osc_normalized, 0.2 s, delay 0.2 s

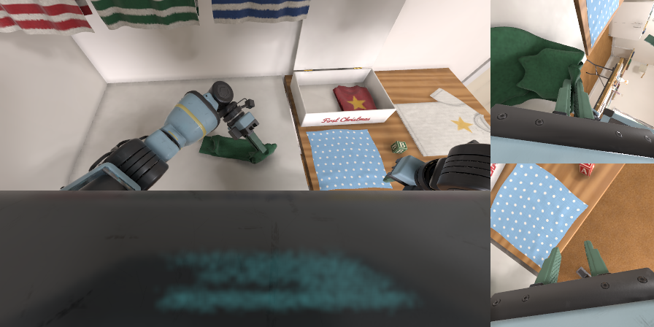R 318 -392 277, 29 -22 -93, -61 -79 0, 40. L 469 -51 203, -53 -63 -57, -42 -39 82, 7. Base. Head 0 62. Camera 136 0 729, 47 0 -88, 0 -100 0

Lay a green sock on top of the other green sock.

[0.000, 0.000, 0.000, 0.000, 0.000, 0.000, 0.28, 0.004, 0.007, 0.003, -0.017, 0.035, 0.017, 0.88, 0.000, 0.000, 0.000, 0.000, 0.000]
